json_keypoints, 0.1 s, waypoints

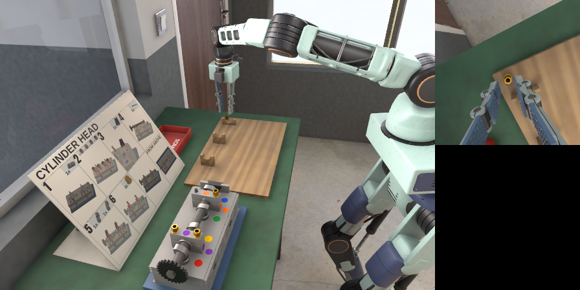R 522 -398 65, 0 -1 -100, -89 46 -1, 27. Base. Camera 532 778 688, 2 -83 -56, -100 1 -6
{"arm": {"points": [521.9, -396.7, 184.6, 543.2, -409.2, 64.8, 501.3, -387.3, 64.4]}, "base": [0.0, 0.0, 0.000]}

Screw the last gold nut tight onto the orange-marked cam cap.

{"arm": {"points": [520.5, -396.3, 165.6, 541.6, -409.2, 45.8, 500.2, -386.3, 45.4]}, "base": [-0.1, 0.0, 0.000]}
